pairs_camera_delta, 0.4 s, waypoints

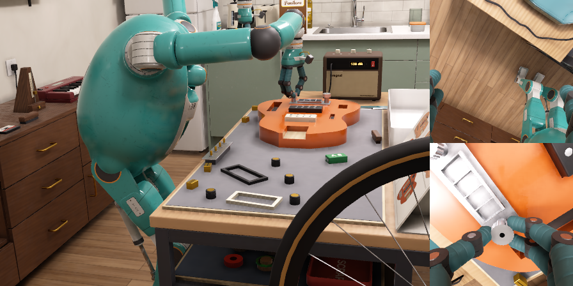R 260 -167 1813, 5 96 29, -77 22 -60, 14, tips 0 -17 145, 12 14 146, -12 14 146. L 124 -394 2209, 5 96 29, 22 27 -94, 126, tips 0 75 145, 12 -74 147, -12 -74 147. Base. Camera 1324, -4 -96 -29

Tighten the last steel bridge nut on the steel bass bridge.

R: position x=+0 y=+0 z=+0 rotation rx=+2.8 ry=+49.5 rz=+15.0 grip=-14 thumb thumb_x=+0 thumb_y=+12 thumb_z=-5 index index_x=+0 index_y=-11 index_z=-4 middle middle_x=+0 middle_y=-9 middle_z=-4 | L: position x=+0 y=+0 z=+0 rotation rx=+0.0 ry=+0.1 rz=+0.0 | base forward=+0 left=+0 turn_left=+0.0
